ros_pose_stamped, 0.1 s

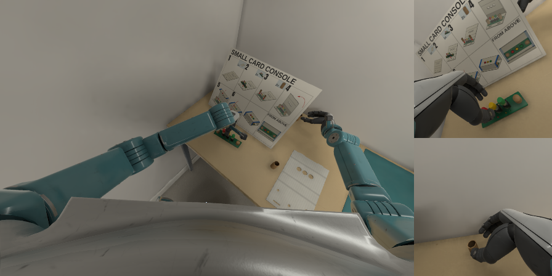R 591 -479 57, 69 45 -57, 55 -84 0, 37, tips 15 21 124, 21 73 125, 4 73 125. L 477 -82 78, 0 0 -100, -92 40 0, 33, tips 15 -23 124, 21 -71 125, 4 -71 125. Base. Camera 117 3 601, 51 3 -86, 5 -100 0
right_pose: {position: {x: 0.5910, y: -0.4792, z: 0.0574}, orientation: {x: -0.849, y: -0.255, z: -0.443, w: 0.131}}
right_gripper: {position: 0.0369}
right_thumb: {thumb_x: 0.0152, thumb_y: 0.0210, thumb_z: 0.1241}
right_index: {index_x: 0.0210, index_y: 0.0727, index_z: 0.1249}
right_middle: {middle_x: 0.0042, middle_y: 0.0732, middle_z: 0.1248}
left_pose: {position: {x: 0.4768, y: -0.0818, z: 0.0775}, orientation: {x: 0.547, y: -0.837, z: -0.002, w: 0.002}}
left_gripper: {position: 0.0330}
left_thumb: {thumb_x: 0.0153, thumb_y: -0.0230, thumb_z: 0.1239}
left_index: {index_x: 0.0210, index_y: -0.0710, index_z: 0.1251}
left_middle: {middle_x: 0.0043, middle_y: -0.0709, middle_z: 0.1249}
base: {forward: 0.0000, left: 0.0000, turn_left: 0.000}

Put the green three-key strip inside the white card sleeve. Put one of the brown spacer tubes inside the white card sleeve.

right_pose: {position: {x: 0.5939, y: -0.4780, z: 0.0554}, orientation: {x: -0.850, y: -0.255, z: -0.443, w: 0.131}}
right_thumb: {thumb_x: 0.0154, thumb_y: 0.0207, thumb_z: 0.1241}
right_index: {index_x: 0.0210, index_y: 0.0729, index_z: 0.1249}
right_middle: {middle_x: 0.0042, middle_y: 0.0726, middle_z: 0.1245}
left_pose: {position: {x: 0.4769, y: -0.0817, z: 0.0645}, orientation: {x: 0.547, y: -0.837, z: 0.001, w: -0.002}}
left_gripper: {position: 0.0332}
left_thumb: {thumb_x: 0.0154, thumb_y: -0.0221, thumb_z: 0.1241}
left_index: {index_x: 0.0210, index_y: -0.0712, index_z: 0.1252}
left_middle: {middle_x: 0.0043, middle_y: -0.0709, middle_z: 0.1248}
